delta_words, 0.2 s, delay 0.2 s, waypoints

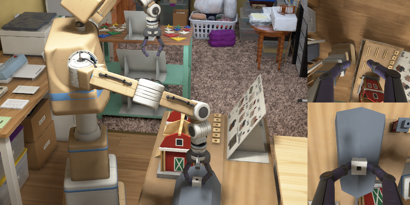R 155 1058 1368, 0 100 0, -99 0 16, 29, tips 0 -23 146, 0 23 146. L -17 822 2130, 0 100 0, 100 0 10, 40, tips 0 28 146, 0 -28 146. Base. Camera 1181, -1 46 89, 100 1 0

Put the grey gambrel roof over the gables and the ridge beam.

R up 30 tipaway 0 close 15t500525490i500466484 L right 0 tipaway 0 close 1t500501500i500500500 B500500500
